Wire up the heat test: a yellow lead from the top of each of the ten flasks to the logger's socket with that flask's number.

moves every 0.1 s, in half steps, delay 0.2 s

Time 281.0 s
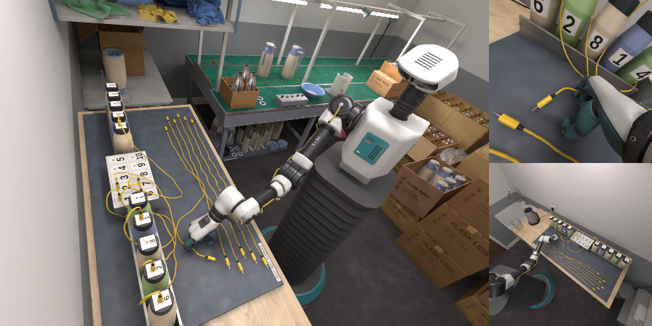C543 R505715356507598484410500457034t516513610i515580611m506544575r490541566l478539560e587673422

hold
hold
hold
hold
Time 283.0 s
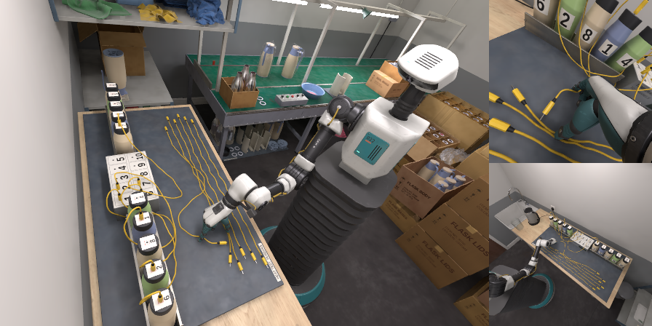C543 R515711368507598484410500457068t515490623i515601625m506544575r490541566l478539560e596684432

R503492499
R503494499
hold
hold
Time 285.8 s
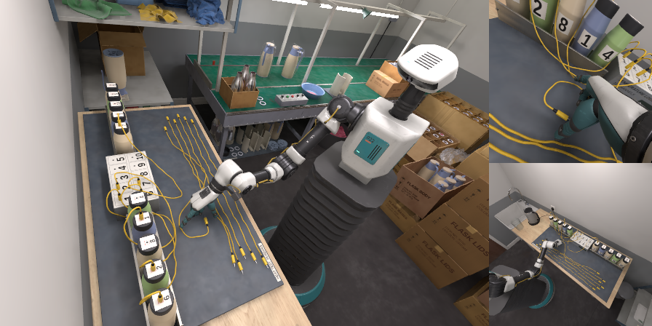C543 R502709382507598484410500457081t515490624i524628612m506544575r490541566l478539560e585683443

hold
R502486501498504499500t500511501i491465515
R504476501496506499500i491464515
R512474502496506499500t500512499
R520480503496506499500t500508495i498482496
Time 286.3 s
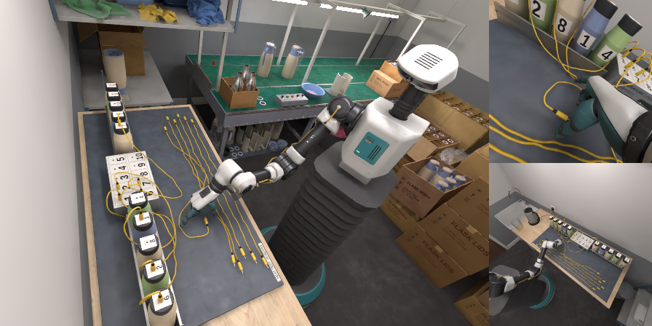C543 R502708382507598483409500458068t515496625i519613620m506544575r490541566l478539560e585683443

R524484505494506498500t500509489i500487490
R526488505494506498500t501511484i501486483
R526492505496506499500t500510486i501489487
R528494506496506499500t501512492i501490493
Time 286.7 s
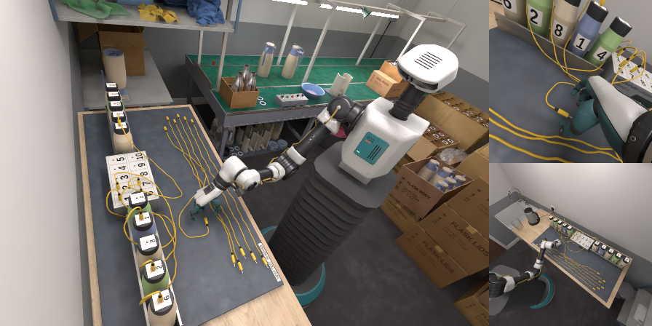C543 R505705382508598480408500462042t516508620i515586621m506544575r490541566l478539560e587684444

R528494506497506497500t501510497i501490498
R526494505497504497500t501512499i501489500
R518494503496502499500t500504498i501495498m500500499r500500499l501500499
Rt500498500i501496500m500499500r499500500l501500500
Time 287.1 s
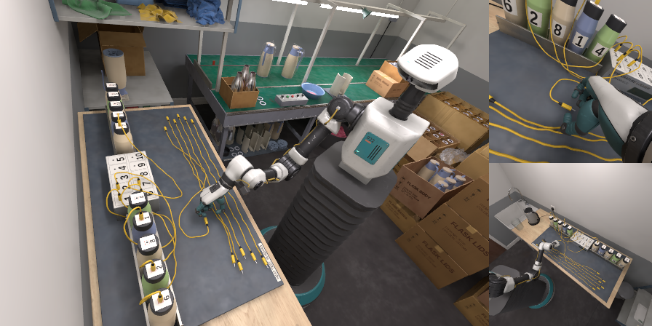C543 R510704384509597477406500467020t517523607i517570608m506544575r490541566l478539560e590686446

Rt500501500i500497499
Rt500506498i502488496m500500498r500500498l500500498
Rt500501500i500499500m500501500r501500500l499500500
R502496501t500504499i500498500l500500499
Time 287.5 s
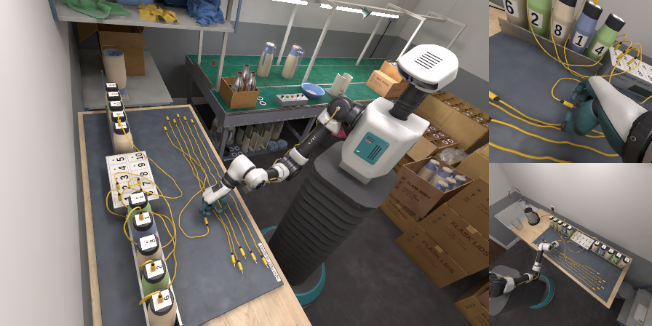C543 R512704384509597475406500467013t517526607i518564607m506543574r490540566l479539560e592687447

Rt501500501i499506503m500500501r500500501l500500501
hold
hold
Ri500501500
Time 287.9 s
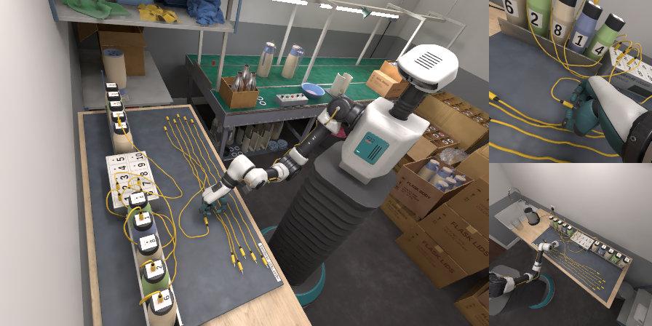C543 R512704384509597475406500467008t517530606i518563607m507544574r491540566l478539559e592687447

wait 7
R489516496496500499500
R478534492491500497500
R476546491488500498500
R483548494490500498500
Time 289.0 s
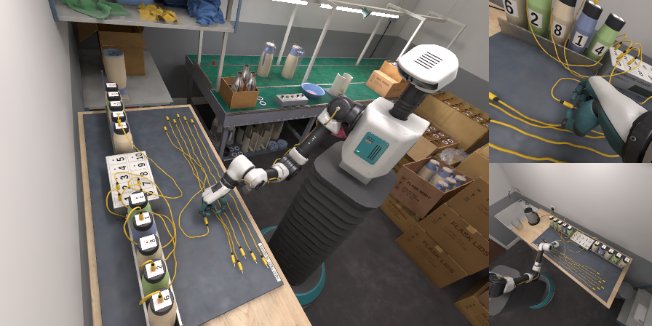C543 R511705384509596475406500467010t518529606i518564608m507544574r490540566l478539559e591687447

R493540497494500498500
R500526500
R506518502
R507516503
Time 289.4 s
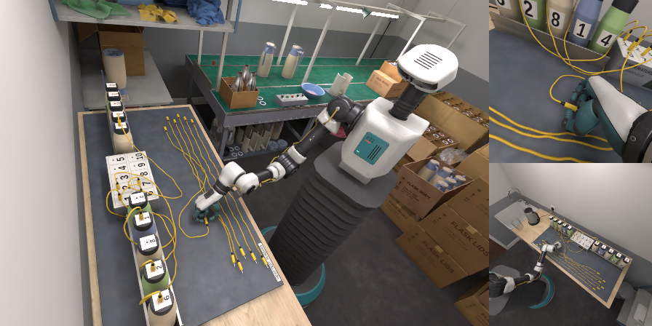C543 R507715382512594468406501467010t518529606i518564608m507544574r490540566l478539559e590687450

R507518503t499500501
hold
Rt499501501i500498500
Rt499505499i500495498m500500497r500500498l501500498
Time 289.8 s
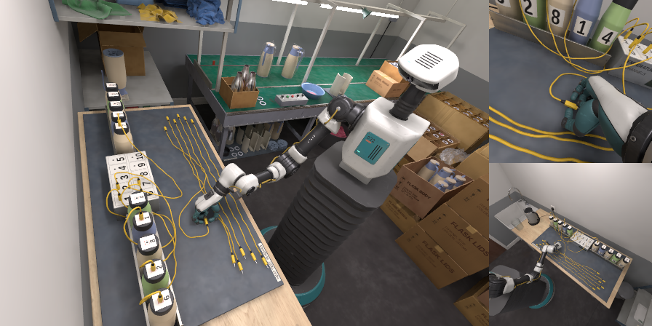C543 R507716382511594467406499467009t518530605i518565607m507544574r490540566l478539559e590687450

Rt500508498i501492497r500500497
R504516500t500509497i501492497m500500497l501501497
Rt500507499i501494499m500500497r500500497
Ri501495500m500500497r500500497l501500498
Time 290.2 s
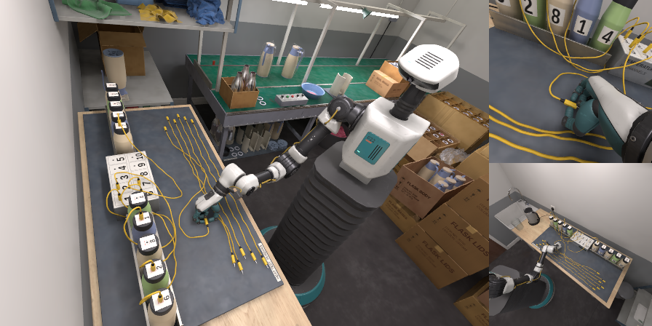C543 R507717383511594468406499467003t519534603i518561605m507544572r490540564l479539558e590687450

Rt500506500i501495500m500500497l500500498
Rt499507499i501494499m500500497r500500497l500500498
Rt499507498i501493498m500500497l500500498
R505508498
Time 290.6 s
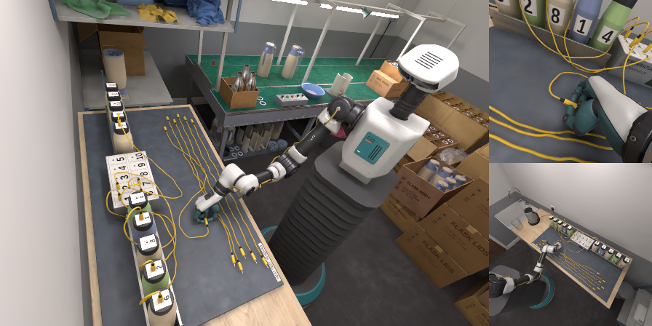C543 R507717383511594468406499467000t520537603i519558605m507544568r490540561l479540555e590687450

R503502497t499508498i501492498m500500497r500501497l500501498
R501494496501502498500
R502488494500504500500
R505486493500510500500t501508496i501492496m500501499r499501499l500501499
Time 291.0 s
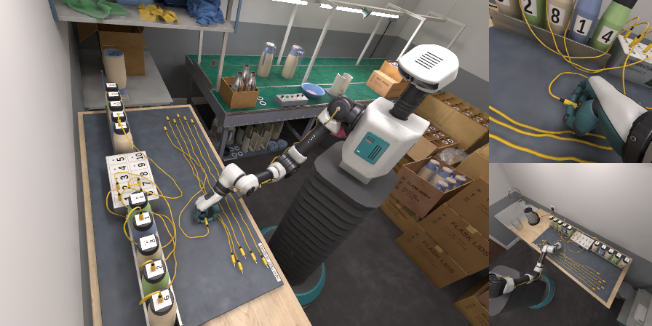C543 R507717383511594468406499467000t519537604i519558605m507544565r491540559l479540553e590687450

R507486492500520500500
R510488491500532500500t501505498i501495498r499501499l500501499
R511492487500544500500t500504498i501496498r500502499
R511496487500552500500
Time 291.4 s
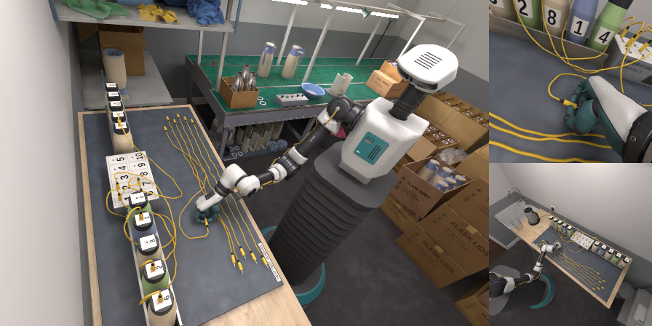C543 R507715382510594467404500472000t518537605i519558607m507544563r490541557l478541552e592688448

R511498487501554503500t500505497i500495497
R513498488501554503500t500504498i500496498
R514496486500556500500i501495498
R512496485500556500500t501504498i501496498
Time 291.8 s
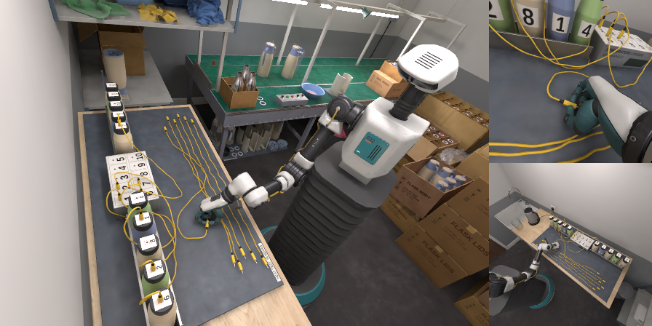C543 R508715379499594466400500504000t518537606i519558607m507545563r490543556l478542551e599688439

R510496485500556500500
R510498485500556500500
R507496486500556500500
R508496484500556500500
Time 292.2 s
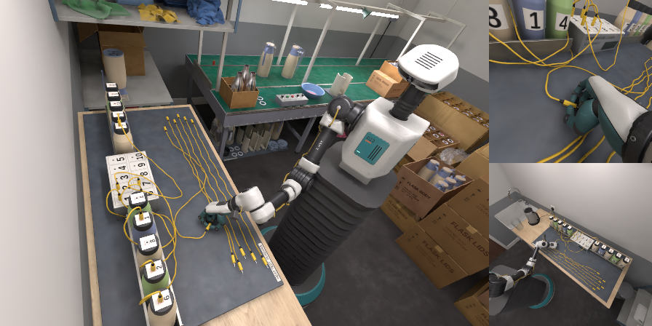C543 R510715376484594470412500547000t518537605i519558607m507545563r490543556l478542551e602684428

R506496483500556500500
R508498484500554500500
R506496485500552500500
R507496486500546500500
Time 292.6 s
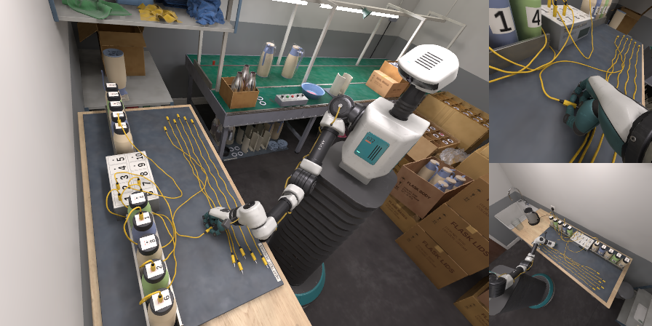C543 R511715373474594479437500578000t518537605i519558607m507545563r490543556l478542551e599676417

R507498488500538500500
R507502492500528500500
R504504495500518500500
R503506497500508500500
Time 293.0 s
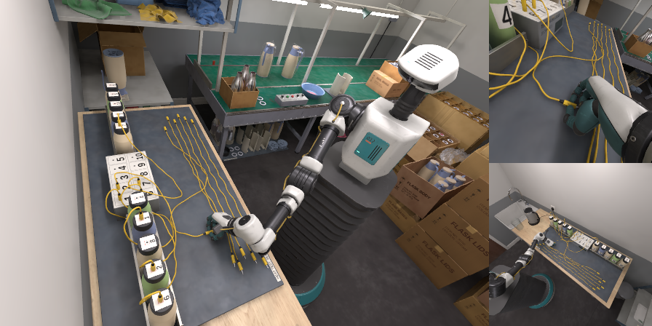C543 R511715370468594489466500594000t518537605i519558607m507545563r490543556l478542551e592664408

hold
hold
R504498501
hold
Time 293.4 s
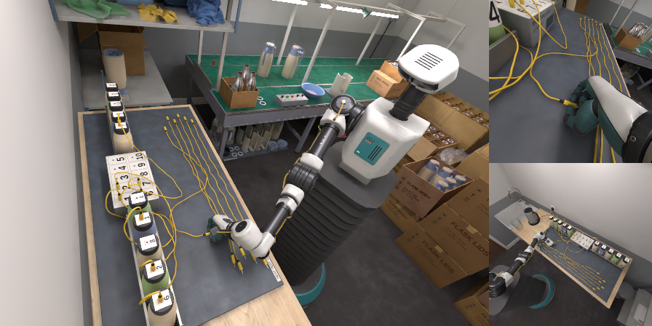C543 R511716370467594492474499597000t518537605i519558607m507545563r490543556l478542551e589658405

hold
Rt500503499i500497499
Rt500501500i500499500
Rt500499500i500501500
Rt500496501i500503500
